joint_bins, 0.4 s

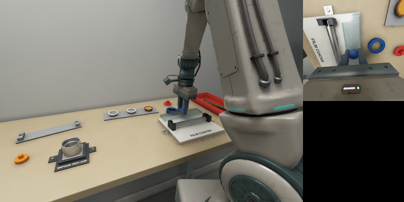R joints 53 21 -36 117 17 47 -124, 104 -426 50, 0 0 -100, 40 -92 0, 26. Torso joints 492. Base. Camera 251 164 339, -1 -92 -38, -100 0 2

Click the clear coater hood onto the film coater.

116 105 116 139 112 135 137 1 128 128 128 128
